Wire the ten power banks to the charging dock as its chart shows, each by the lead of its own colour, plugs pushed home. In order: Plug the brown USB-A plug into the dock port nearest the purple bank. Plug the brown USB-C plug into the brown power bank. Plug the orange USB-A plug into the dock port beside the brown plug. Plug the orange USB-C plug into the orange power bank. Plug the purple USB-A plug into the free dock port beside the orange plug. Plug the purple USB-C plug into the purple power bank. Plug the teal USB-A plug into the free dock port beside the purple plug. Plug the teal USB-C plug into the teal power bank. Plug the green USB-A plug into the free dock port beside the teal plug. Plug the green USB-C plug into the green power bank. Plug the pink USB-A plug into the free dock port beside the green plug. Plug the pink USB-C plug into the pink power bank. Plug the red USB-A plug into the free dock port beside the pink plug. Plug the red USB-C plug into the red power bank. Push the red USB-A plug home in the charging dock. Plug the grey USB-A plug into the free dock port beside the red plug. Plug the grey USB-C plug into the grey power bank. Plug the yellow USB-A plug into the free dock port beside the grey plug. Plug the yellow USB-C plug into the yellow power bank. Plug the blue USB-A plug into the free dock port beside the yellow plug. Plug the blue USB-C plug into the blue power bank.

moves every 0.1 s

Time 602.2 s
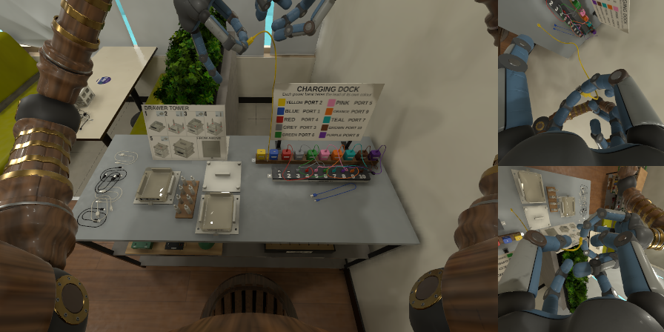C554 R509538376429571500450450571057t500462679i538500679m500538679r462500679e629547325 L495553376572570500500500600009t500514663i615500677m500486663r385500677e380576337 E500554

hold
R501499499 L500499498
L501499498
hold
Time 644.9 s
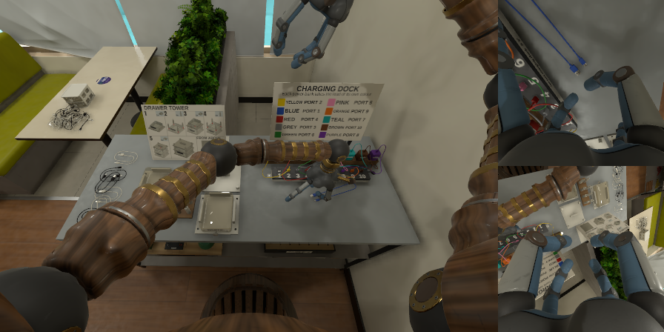C554 R525558387450587499458477588056t500462679i538500679m500538679r462500678e626551328 L573702360499600499538500408024t500521663i646500658m500478663r354500657e474611335 E500554

R508436482507490512500e504494496
R507437483508490512500e502491497
R506439483508490512500e501493498
R506443484507491511500e499491499
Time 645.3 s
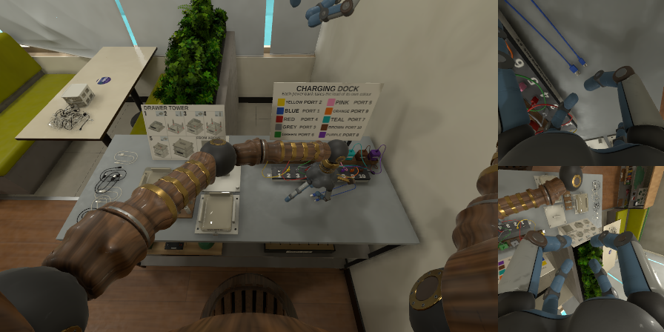C554 R528531380436577501451459577056t500462679i538500679m500538679r462500678e628547325 L573703360500600500538500408024t500521663i646500658m500478663r354500657e473611335 E500554

R504457488505493509500e498493500
R502473492503495506500
R500487496
hold
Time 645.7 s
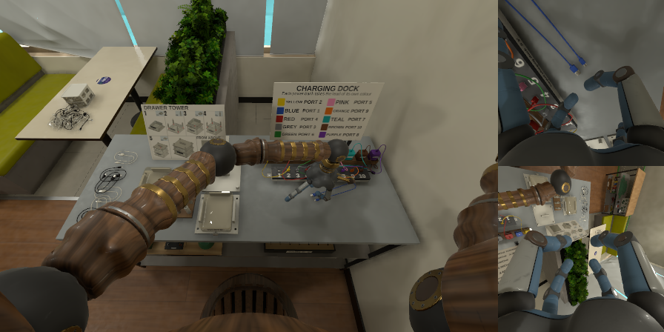C554 R530518376430571500450450571056t500462679i538500679m500538679r462500678e627543325 L573702360500600500538500408024t500521663i646500658m500478663r354500657e473611335 E500554

R498498499
L499499499
L499500499
R498500498501500500500 L501506500500499500500
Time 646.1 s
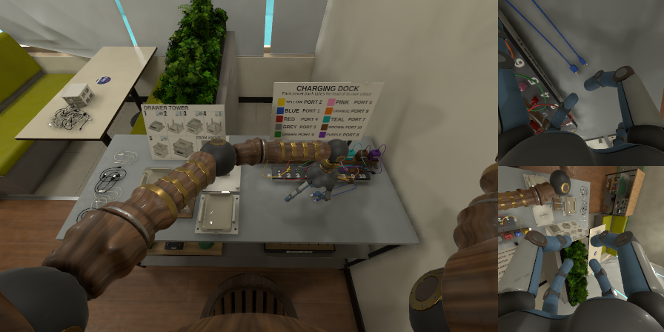C554 R530517376429571499450451571056t500462679i538500679m500538679r462500678e627543325 L573702360500600500538500408024t500521663i646500658m500478663r354500657e473611335 E500554

L502513501500498500500
R499499498 L503520502501498500500
L503524503501497500500
L503524502
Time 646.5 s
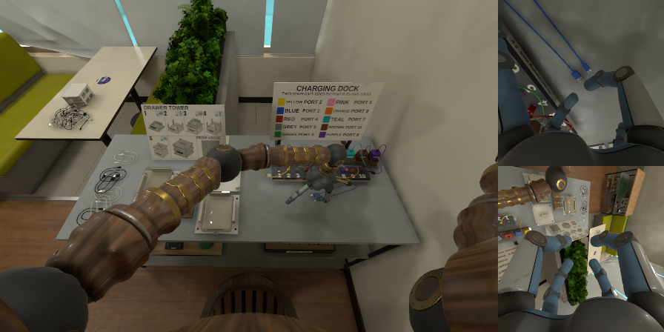C554 R530517376429571500450450570056t500462679i538500679m500538679r462500678e627544325 L574711361499600500541500409024t500521663i646500658m500478663r354500657e478614332 E500554

L501521501501499499500
L499516499
L498511498
L499507499
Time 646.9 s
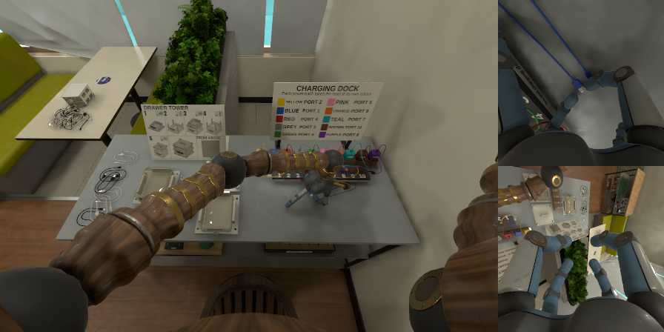C554 R529517376429571500450450571056t500462679i538500679m500538679r462500678e627544325 L575719362500600500542500409023t500521663i646500658m500478663r354500657e480617328 E500554

L499504499500500500500e508497496
Lt500502501
L499502499t500503502
Lt500504503
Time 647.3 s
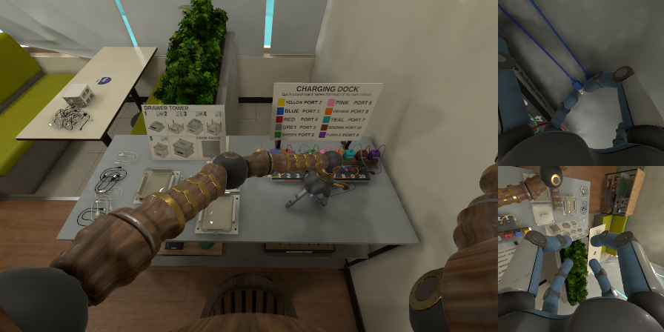C554 R530518376429571500450450570056t500462679i538500679m500538679r462500678e628544325 L575720362500600500542500409022t500519661i646500658m500478663r354500657e482617328 E500554

hold
Lt500505504
Lt500505505
Lt500501504m500503500
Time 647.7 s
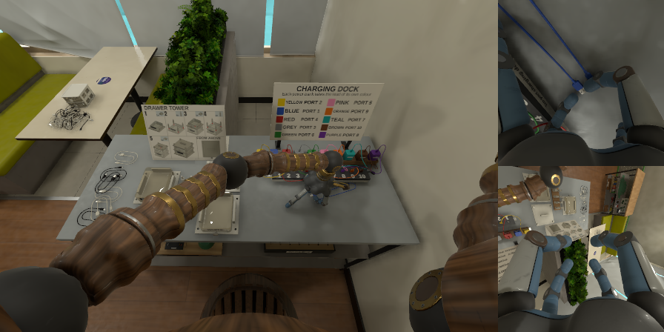C554 R530518376429571500450450571056t500462679i538500679m500538679r462500678e628544325 L575720362500600500542500409022t500520661i646500658m500478663r354500657e482617328 E500554

Lt500498503m500505500
L499501498t500497502
L498501499t500497502m500505500
Lt500497502m500505500
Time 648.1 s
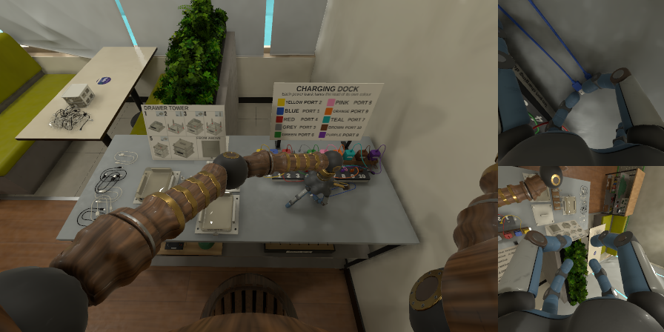C554 R530518376429571500450450570056t500462679i538500679m500538679r462500678e628544325 L575720362500600500542500409013t500516661i646500658m500483663r354500657e482617328 E500554

Lt500497501m500505500
Lt500501501m500501499
Lt500497498i498500502m501507495r502500502
Lt500493495i493500506m501512491r506500505
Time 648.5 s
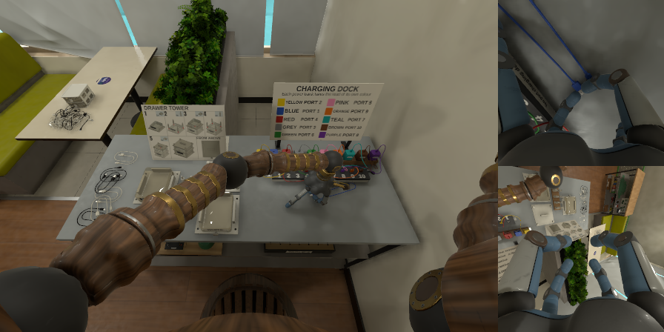C554 R530518376429571500450450570056t500462679i538500679m500538679r462500678e627544325 L575720362500600500542500409010t500514662i646500658m499485663r354500658e481617328 E500554

L498499499t500491494m501515489r507500506
L498498499i492500506r508500506
L498495499i492500506r508500506
L498491498t500492495i492500506m501513491r508500506
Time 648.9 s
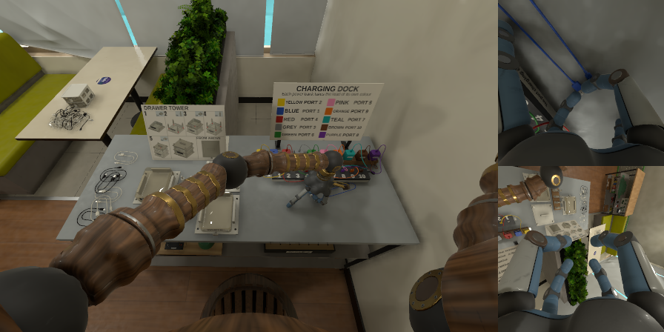C554 R530518376429571500450450571056t500462679i538500679m500538679r462500678e627544325 L575719362500600500542500409009t500514663i638500664m499485663r362500664e481617328 E500554

L499490498i492500505r508500505
L499490498i492500505r508500505
L499492499t500492494i492500505r508500505
L499494499i492500505r508500505
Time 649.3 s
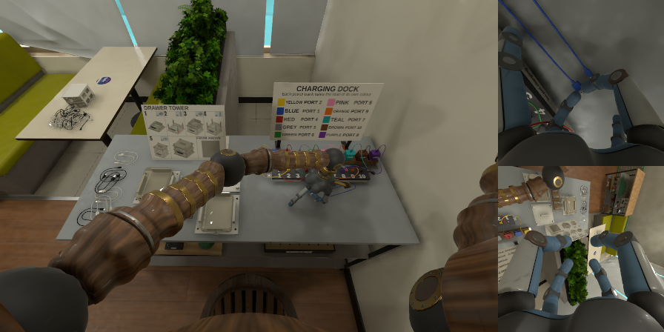C554 R530518376429571500450450570056t500462679i538500679m500538679r462500678e628544325 L575716362500600500542500409009t500514663i627500671m499485663r373500671e480616330 E500554

L499496499i492500504r508500505
hold
hold
Li496500502r501500500
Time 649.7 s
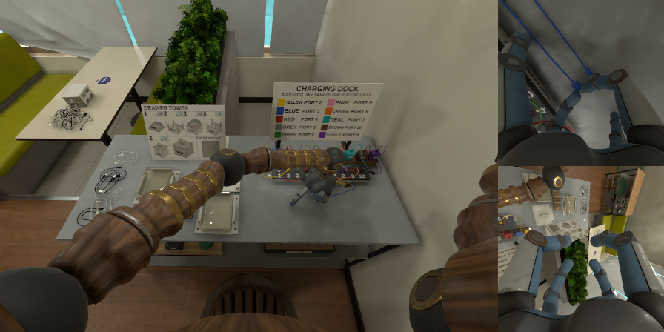C554 R530518376429571500450450571056t500462679i538500679m500538679r462500678e627544325 L575715362500600500542500409009t500514663i619500676m499485663r380500676e480615330 E500554

hold
hold
L497499499r502500500
hold
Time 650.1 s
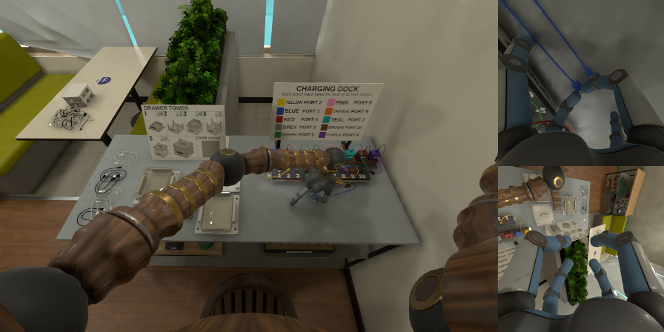C554 R530518376429571500450450571056t500462679i538500679m500538679r462500678e627544325 L575715362500600500542500409009t500514663i616500677m499485663r381500676e479616330 E500554

Lr503500501
hold
hold
L498493498
L498486498
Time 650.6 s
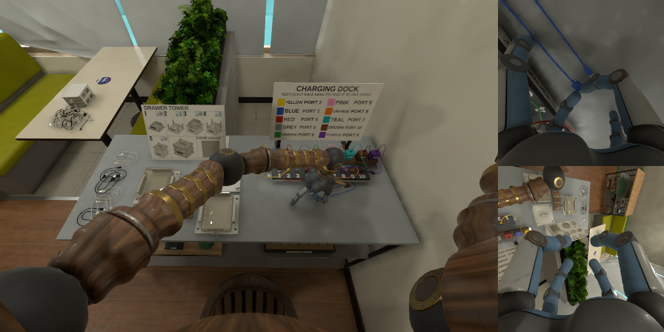C554 R530518376429571500450450571056t500462679i538500679m500538679r462500678e627544325 L575715362500600500542500409009t500514663i616500677m499485663r384500677e479615330 E500554

L499476499
L499466499e497486509
L499456499e495480512
L499450499t500491493m501515489e495478512
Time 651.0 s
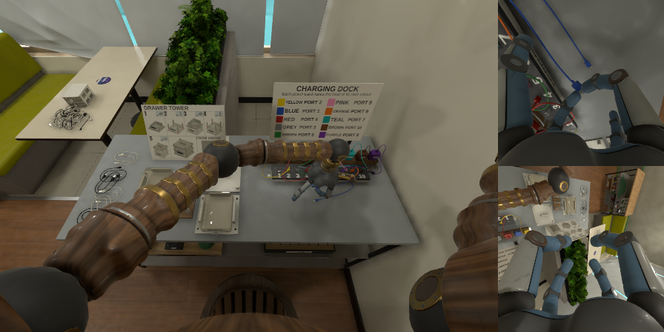C554 R530518376429571500450450571056t500462679i538500679m500538679r462500678e627544325 L574700362500600500542500409009t500514663i616500677m499485663r384500677e475610335 E500554

L499445499e497477512
L499442499e498476511
L500442498e500475509
L499442499e501474508
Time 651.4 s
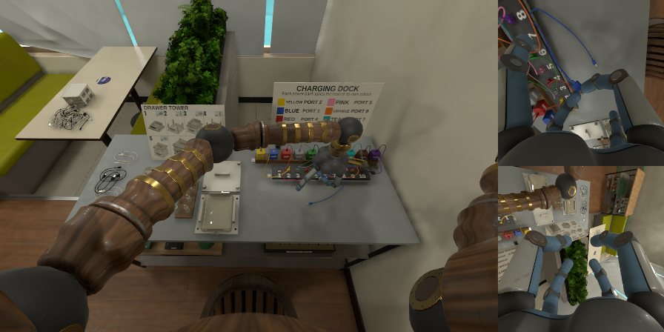C554 R530518376429571500450450570056t500462679i538500679m500538679r462500678e627544325 L574676362500600501542500409009t500514663i616500677m499486663r384500677e472600341 E500554

L498441499499500499500e499473509
L497440499499500497500e495474510
L494438500500500494500e486477511
L490436500500500491500e476482511
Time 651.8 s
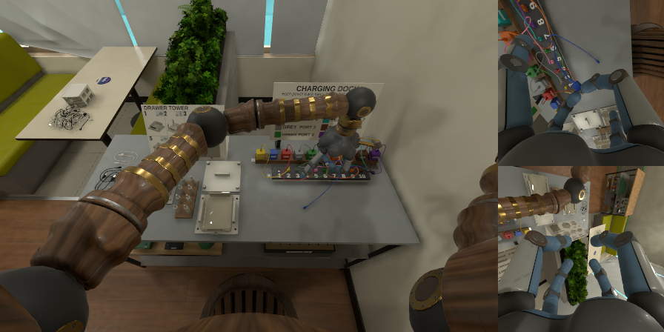C554 R530518376429571500450450571056t500462679i538500679m500538679r462500678e627544325 L573650362505600501542498409009t500514663i616500677m499486663r384500677e466589346 E500554

L488434500499500488500e471484511
L487434500499500486500e469486510
L487434501499500485500e470489508
L486436500499500485500e470492506
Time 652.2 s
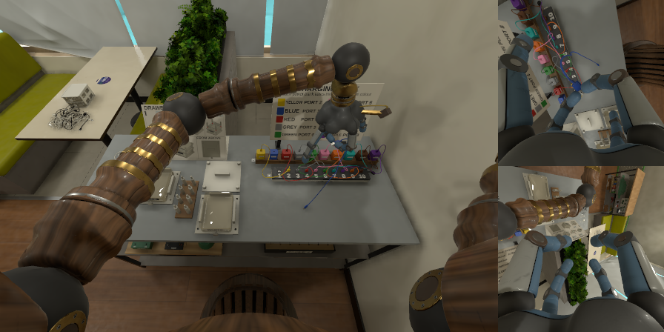C554 R530518376429571500450450571056t500462679i538500679m500538679r462500678e628544325 L570625363523597501541491409009t500514663i616500677m499486663r384500677e452583350 E500554

L477446499501500484500e460501504
L466458497502499483500e447512501
L452474496503498482500
L442486494505498481500
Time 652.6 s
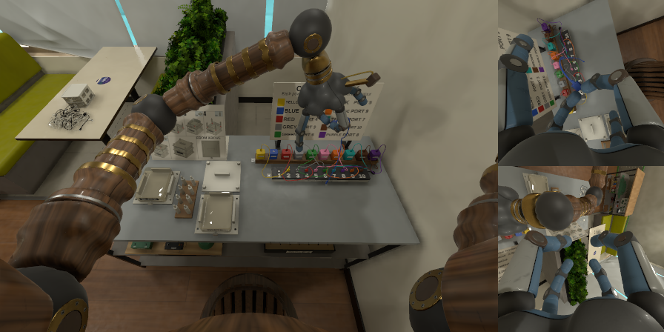C554 R530518376429571500450450570056t500462679i538500679m500538679r462500678e627544325 L556603362548587505539484409009t500514663i616500677m499486663r384500677e429588350 E500554

L436489494506499481500e423550474
L433485496506501482500e427547466
L435478499507502485500e436537465
L439472503507504488500e447525468
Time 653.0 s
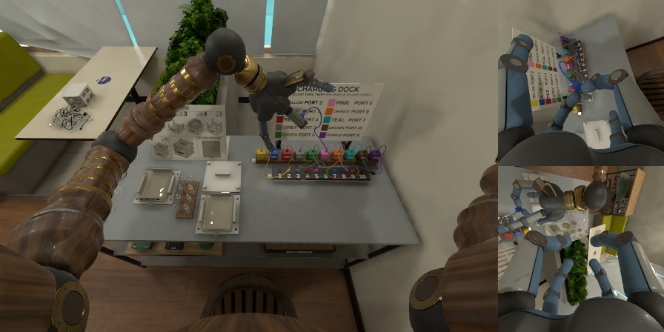C554 R530518376429571500450450570056t500462679i538500679m500538679r462500678e629544325 L530595361570570514535484408009t500514663i616500677m499486663r384500677e398607337 E500554

L446465507506506492500e459508478
L451459512506508496500e468492488
L457452515505510499500e479474500
L462447518504511502500e487461509
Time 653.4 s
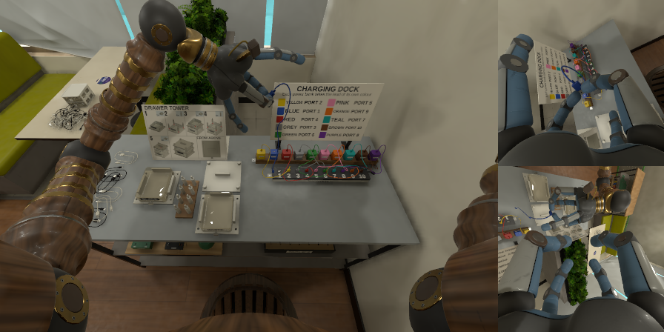C554 R530518376429571500450450571056t500462679i538500679m500538679r462500678e629544325 L508578366576563512523491403009t500514663i616500677m499486663r384500677e383604331 E500554

L469444520504512505500e496449517
R499500498 L475443520503513506500e502444519
R494505498 L482453515502511505500
R487512498 L488467510501507504500
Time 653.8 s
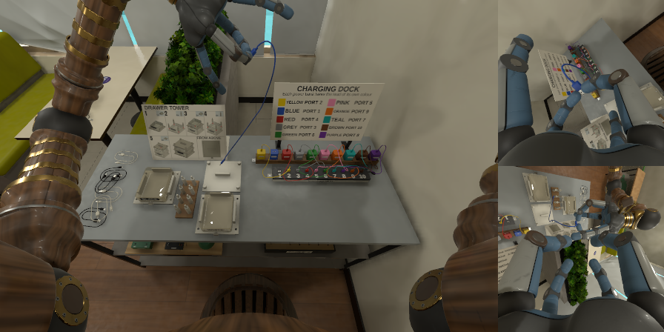C554 R530518376429571500450450571056t500462679i538500679m500538679r462500678e629545325 L497557373573568503508496400009t500514663i616500677m499486663r384500677e383582338 E500554

R477520498 L494483505501504502500
R469527497 L497493501
R465531498e490520511
R466530498e493518508 L499499499500499500500
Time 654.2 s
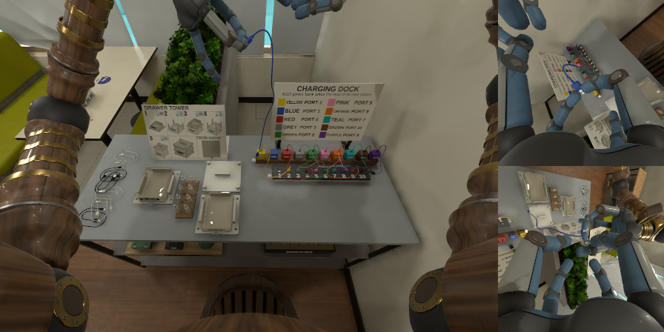C554 R517530376430571500450450571056t500462679i538500679m500538679r462500678e626552329 L495551376571570500503497400009t500514663i616500677m499486663r384500677e384578339 E500554

R474523497
R483515497501500501500
R492508498 L500500498
hold
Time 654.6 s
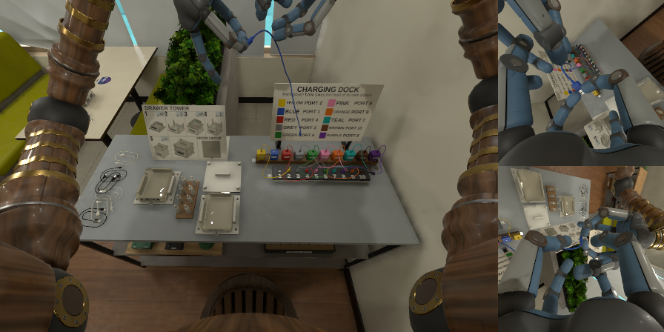C554 R509538376429570500450449570056t500462679i538500679m500538679r462500678e624557330 L495552376571570500503497400009t500514663i616500677m499486663r384500677e384578339 E500554

hold
hold
hold
R499499498
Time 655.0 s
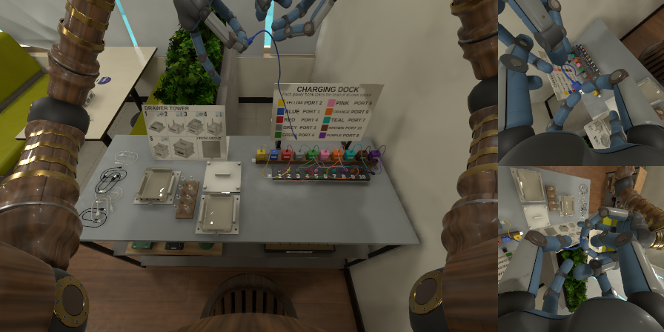C554 R509539376429570500450449570056t500462679i538500679m500538679r462500678e624557330 L495552376571570500503497400009t500514663i616500677m499486663r384500677e384578339 E500554

hold
R499499498
R498499498
hold
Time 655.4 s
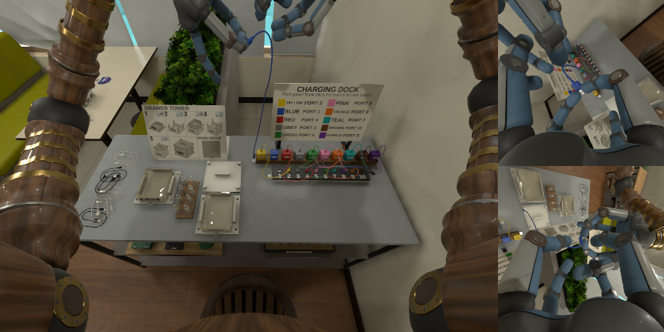C554 R509538376429570500450449570056t500462679i538500679m500538679r462500678e624557330 L495552376571570500503497400009t500514663i616500677m499486663r384500677e384578339 E500554

L500500499
hold
L500499498
hold
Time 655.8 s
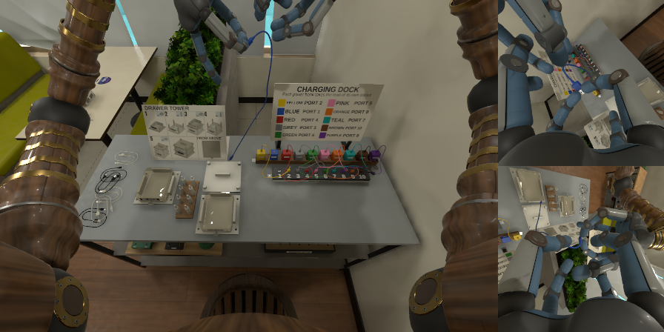C554 R509538376429570500450449570056t500462679i538500679m500538679r462500678e624557331 L495552376571570500503497400009t500514663i616500677m499486663r384500677e384578339 E500554

hold
hold
hold
hold
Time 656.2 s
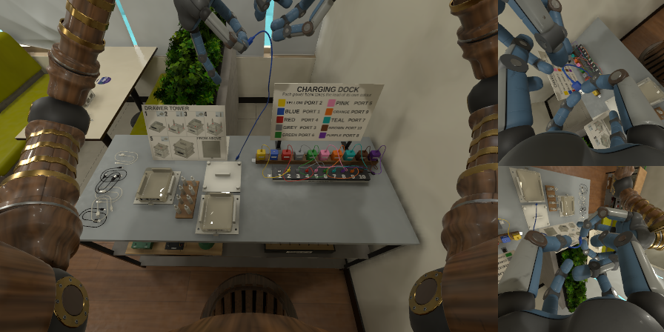C554 R509538376429570500450449570056t500462679i538500679m500538679r462500678e624557331 L495552376571570500503497400009t500514663i616500677m499486663r384500677e384578339 E500554

hold
hold
hold
hold
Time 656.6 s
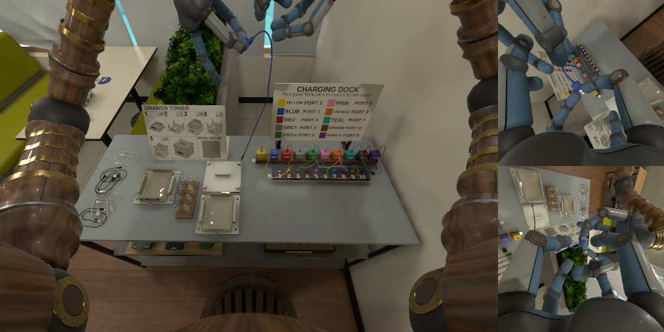C554 R509538376429570500450449570056t500462679i538500679m500538679r462500678e624557331 L495552376571570500503497400009t500514663i616500677m499486663r384500677e384578339 E500554

hold
hold
hold
hold
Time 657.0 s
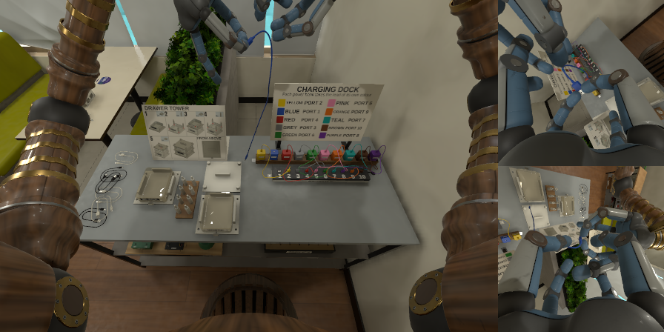C554 R509538376429570500450449570056t500462679i538500679m500538679r462500678e624557331 L495552376571570500503497400009t500514663i616500677m499486663r384500677e384578339 E500554

hold
hold
R497503498t500505499i495500500m500494499r504500500
R493506498501500499500t500505499
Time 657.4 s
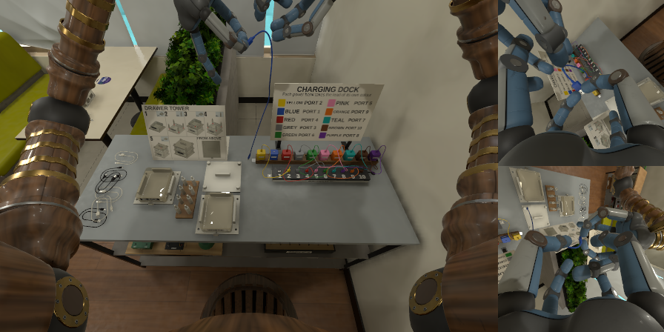C554 R509539376429570500450449570056t500462679i538500679m500538679r462500678e624557331 L495552376571570500503497400009t500514663i616500677m499486663r384500677e384578339 E500554

R489510498502500499500t500505500m500494500r504500500
R486512498502500499500t500504500i495500500m500496500r504500500
R485514498503500499500t500504500i495500500m500496500r504500500
R486513497503500499500t500504500i495500500m500495500r504500500
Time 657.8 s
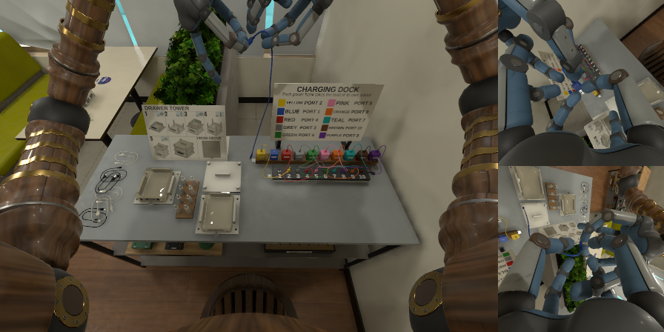C554 R503544376430571503449448568042t500470678i531500679m500531679r468500679e622559332 L495552376571570500503497400009t500514663i616500677m499486663r384500677e384578339 E500554

R489510497502500499500t500504500i495500500m500495500r504500500
R492507498501500499500t500504500i495500500m500495500r504500500e497500502
R496504499t500504500i495500500m500495500r504500500
Rt500504500i497500501m500495500r505500500
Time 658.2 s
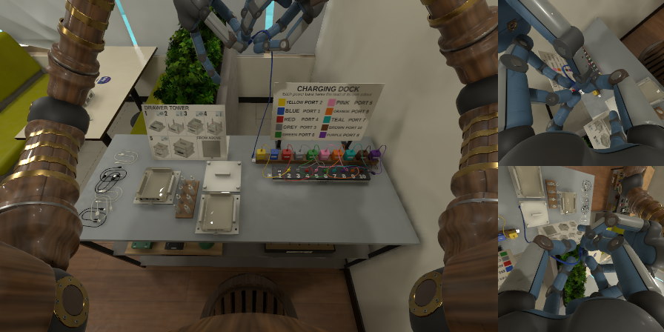C554 R500547376431572504448447568031t500474679i525500678m500525679r472500679e621559333 L495552376571570500503497400009t500514663i616500677m499485664r384500677e384578339 E500554

R499501499t500504500i497500501m500495500r505500500
Rt500504500i496500501m500495500r505500500 Lm501516488
Rt500504500i496500500m500495500r505500500
Rt500504500i495500500m500494500r505500500
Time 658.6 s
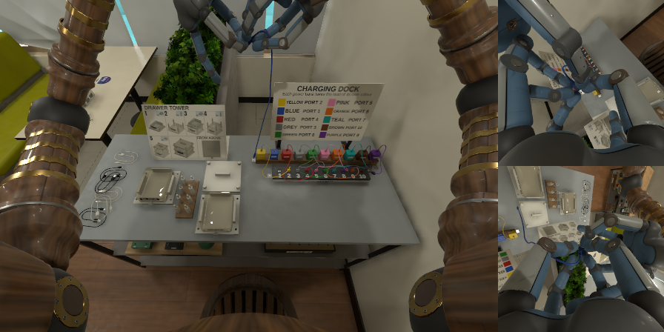C554 R500547375431572503449447568021t500479679i521500679m500519679r478500679e621559333 L495552376571570500503497400009t500514663i616500677m499485664r384500677e384578339 E500554

Rt500504500i495500500m500494500r505500500
Rt500504500i495500500m500494500r505500500
Rt500504500i495500500m500494499r506500500
Rt500499500i494500500m500498499r500500499
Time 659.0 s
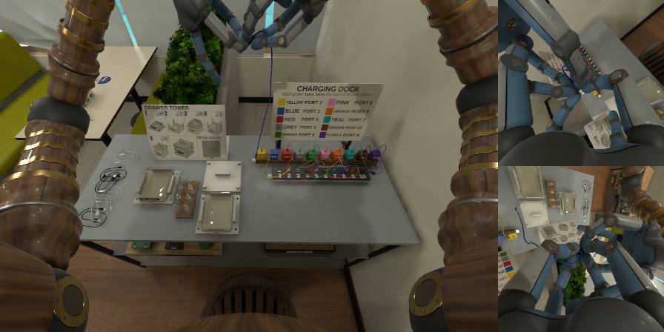C554 R500547375431572503449447568012t500483679i518500679m500514680r482500680e621559333 L495552376571570500503497400009t500514663i616500677m499485664r384500677e384578339 E500554

Rt500499500r500500499
Ri493500499
Ri493500499
Ri493500499
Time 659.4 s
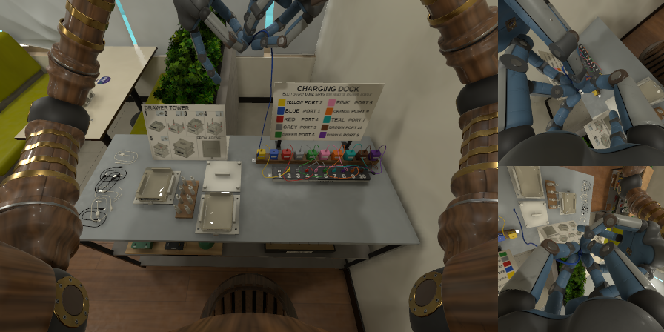C554 R500547375431572503449447567013t500482679i514500680m500514679r481500680e621559333 L495552376571570500503497400009t500514663i616500677m499485664r384500677e384578339 E500554

Ri492500499
Rt500502499i496500498m500497499r504500499 Lt500493494m501513490
Rt500505497i492500495m500493496r508500496 L500497497t500497498m500505497
L498497497t500501500m500499500
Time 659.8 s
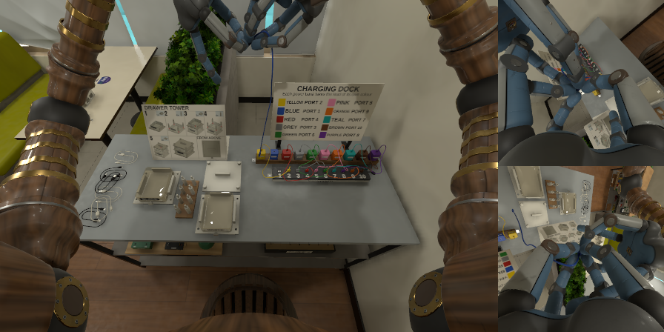C554 R500547376431572503449447568010t500483679i511499679m500513679r480500680e621559333 L495552376571570500503497400009t500514663i616500677m498486663r384500677e384578339 E500554

Rt500504498i494501496 L493499498t500502500
L487501498t500503500m501497500
Rt500502499i496501498m499496498r505501498 L479498496t500504500i506500497m501496500r494500497
L474493494t500508500i517500491m501491500r484500491
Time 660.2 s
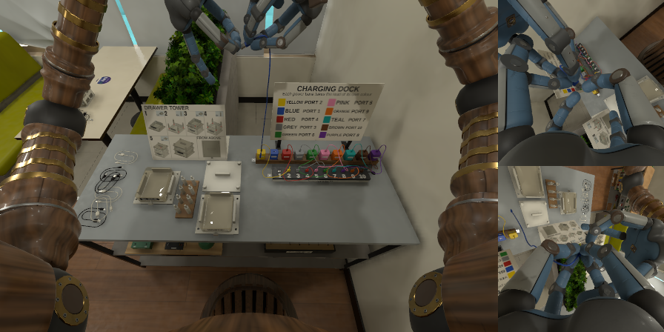C554 R499548376431572504449447568009t500484678i510499678m500512678r482499679e621559333 L490552375571570500503497400014t500517663i616500677m499483663r383500676e381579337 E500554

Rm500496498 L476490493t500513500i519500489m501487500r483500491
L482490493i516500490r484500490
L490494495i513500490m500493500r486500491
Li511500491r488500491
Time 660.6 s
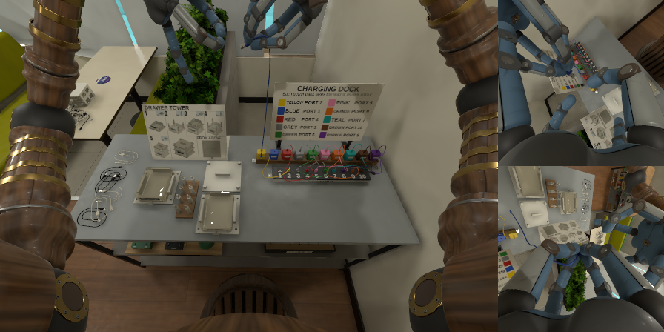C554 R499548376431572504449447568009t500484678i510499679m500512678r482499679e621559333 L482548374572570501503497400038t500529663i637500665m500471663r363500665e377579335 E500554

Lt500501499i508500493r491500493
Li505500496
Lr498500498
Rt500502499i495501497r505501497 Li501500499
